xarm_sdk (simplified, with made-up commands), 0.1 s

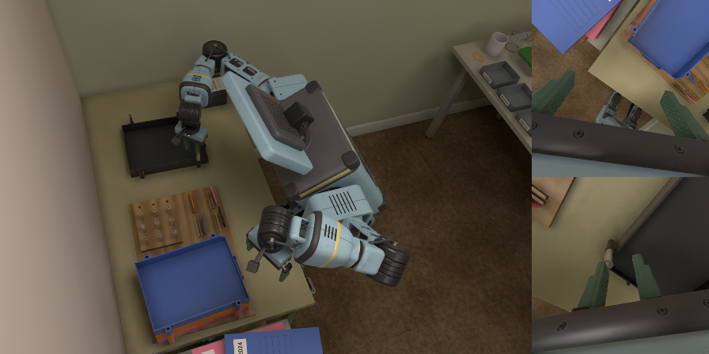R 411 -272 119, 0 -1 -100, 77 -63 1, 32. L 357 372 431, 0 0 -100, 45 -89 1, 110. Base. Camera 616 826 1611, -24 -50 -83, -94 32 8
right.set_servo_cartesian([410.6, -272.0, 119.3, 179.6, 0.1, 50.6])
right.set_gripper_position(245)
left.set_servo_cartesian([357.1, 371.6, 431.2, 179.7, -0.1, 26.8])
left.set_gripper_position(850)
base.move(0.0, 0.0, 0.0)

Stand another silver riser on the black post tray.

right.set_servo_cartesian([446.3, -297.7, 124.3, 179.5, 0.2, 50.7])
left.set_servo_cartesian([357.3, 371.3, 431.4, 179.7, -0.1, 26.8])
base.move(-0.1, -0.2, 0.0)
